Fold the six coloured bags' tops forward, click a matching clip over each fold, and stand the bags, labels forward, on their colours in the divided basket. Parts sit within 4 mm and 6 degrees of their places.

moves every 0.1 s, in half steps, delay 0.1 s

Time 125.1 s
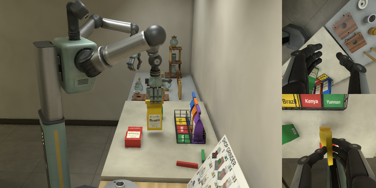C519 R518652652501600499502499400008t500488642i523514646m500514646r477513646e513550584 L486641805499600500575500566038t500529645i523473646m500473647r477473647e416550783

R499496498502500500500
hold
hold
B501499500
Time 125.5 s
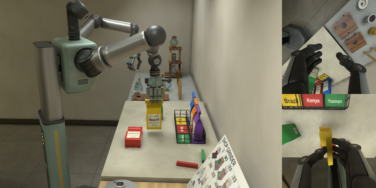C519 R518651653501600500501500400008t500488642i523514646m500514646r477513646e513550585 L486641804500600500575500566038t500529645i523473646m500473647r477473647e416550783

B508495501
B519489501
B528483502
B530482502
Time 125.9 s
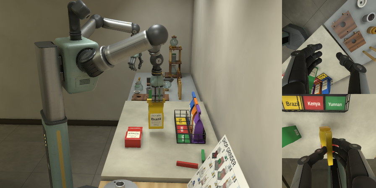C519 R523651653501600500502500400008t500488642i523514646m500514646r477513646e518550585 L490641804500600500575500566038t500529645i523473646m500473647r477473647e420550783

B524486501
B511493500
hold
hold
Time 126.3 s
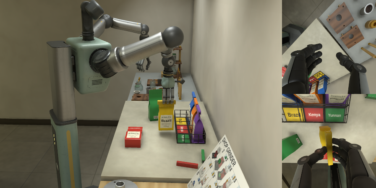C519 R536652652500600500502500400008t500488642i523514646m500514646r477513646e529550584 L503642803498600500575501566038t500529645i523473646m500473647r477473647e431550782

hold
hold
hold
hold
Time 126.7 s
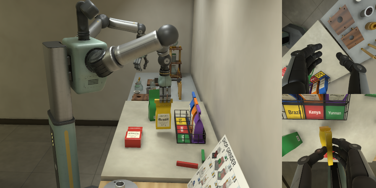C519 R532651652501600500502499400008t500488642i523514646m500514646r477513646e529550584 L499641804500600500575500566038t500529645i523473646m500473647r477473647e430550782

hold
hold
hold
hold
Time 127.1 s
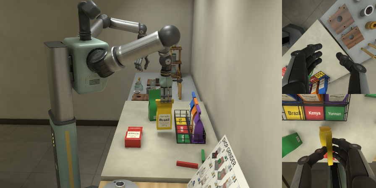C519 R533651652501600500502500400008t500488642i523514646m500514646r477513646e529550584 L500641803500600500575500566038t500529645i523473646m500473647r477473647e430550782

hold
hold
hold
hold
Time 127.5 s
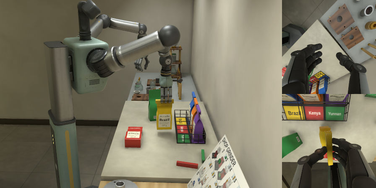C519 R533651652500600500502500400008t500488642i523514646m500514646r477513646e529550584 L500642803499600500575500566038t500529645i523473646m500473647r477473647e431550782

R505474520499520502500
R516450543499544504500
R525436564499564504500
R531434578498580506500
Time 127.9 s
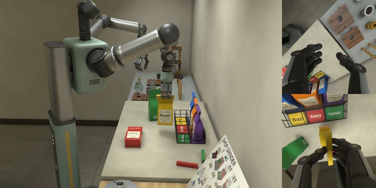C519 R536645658499600499480499402008t500488642i523514646m500514646r477513646e529548588 L500641803500600500575500566038t500529645i523473646m500473647r477473647e431550782

R538444586498590508500e493472589
R545462588496592507500e491480599
R559482592495594505500e494500612
R564504589494590507500e494518620
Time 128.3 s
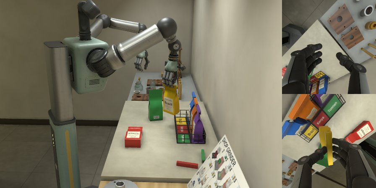C519 R545635677493600499424494435008t500488642i523514646m500514646r477514646e528543605 L500641803500600500575500566038t500529645i523473646m500473647r477473647e431550782

R571516591495586505500e491534632
R570526588493578504500e481548638
R557530568495560503500e479556621
R541528548496542501500e478556593
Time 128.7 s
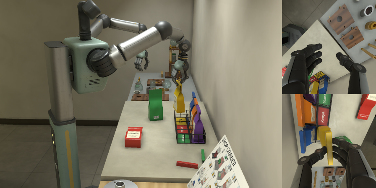C519 R559639697488599499401488490008t500488642i523514646m500514646r477513646e525550632 L500642804499600500575500566038t500529645i523473646m500473647r477473647e430550782

R521516522498524499500
Ri500481492m500478490r500479490
hold
hold
